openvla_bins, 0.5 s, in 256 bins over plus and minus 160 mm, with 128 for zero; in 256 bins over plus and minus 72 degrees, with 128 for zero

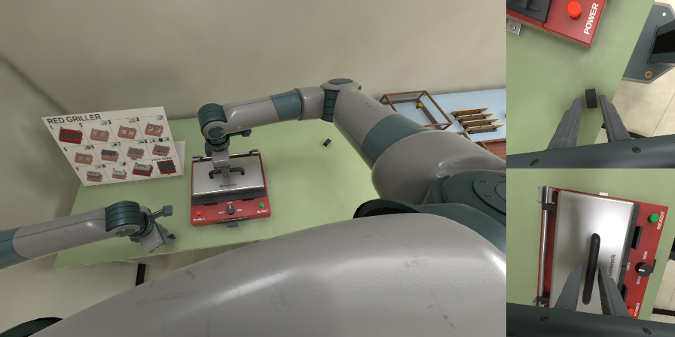R -100 7 722, 0 49 87, 13 86 -49, 28. L -314 246 703, 0 48 88, 58 71 -39, 34. Base. Camera 780, 0 -49 -87

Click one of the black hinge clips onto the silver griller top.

129 125 122 128 128 128 55 128 133 136 127 129 129 0 128 128 128
